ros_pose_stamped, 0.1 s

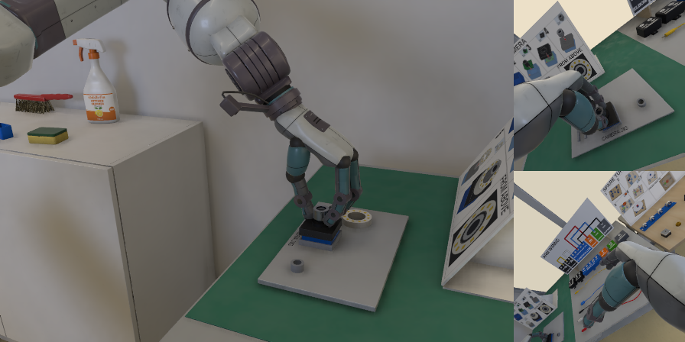R 699 -40 283, -9 93 -36, 93 -5 -36, 119, tips 21 -14 152, 30 130 154, 6 130 155. L 477 635 64, -1 1 -100, -90 -44 1, 14, tips 24 -39 153, 35 -75 155, 8 -71 154. Camera 943 123 406, -72 59 -37, 64 76 -4
right_pose: {position: {x: 0.6991, y: -0.0402, z: 0.2826}, orientation: {x: -0.664, y: -0.489, z: -0.290, w: 0.487}}
right_gripper: {position: 0.1190}
right_thumb: {thumb_x: 0.0213, thumb_y: -0.0136, thumb_z: 0.1519}
right_index: {index_x: 0.0300, index_y: 0.1296, index_z: 0.1536}
right_middle: {middle_x: 0.0057, middle_y: 0.1302, middle_z: 0.1545}
left_pose: {position: {x: 0.4773, y: 0.6354, z: 0.0642}, orientation: {x: -0.848, y: 0.530, z: 0.009, w: 0.002}}
left_gripper: {position: 0.0137}
left_thumb: {thumb_x: 0.0242, thumb_y: -0.0391, thumb_z: 0.1529}
left_index: {index_x: 0.0347, index_y: -0.0754, index_z: 0.1546}
left_middle: {middle_x: 0.0080, middle_y: -0.0710, middle_z: 0.1539}

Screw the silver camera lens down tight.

right_pose: {position: {x: 0.7006, y: -0.0411, z: 0.2815}, orientation: {x: -0.664, y: -0.488, z: -0.290, w: 0.487}}
left_pose: {position: {x: 0.4796, y: 0.6329, z: 0.0632}, orientation: {x: -0.785, y: 0.619, z: 0.001, w: -0.002}}
left_gripper: {position: 0.0004}
left_thumb: {thumb_x: 0.0216, thumb_y: -0.0485, thumb_z: 0.1501}
left_index: {index_x: 0.0330, index_y: -0.0685, index_z: 0.1526}
left_middle: {middle_x: 0.0089, middle_y: -0.0674, middle_z: 0.1526}
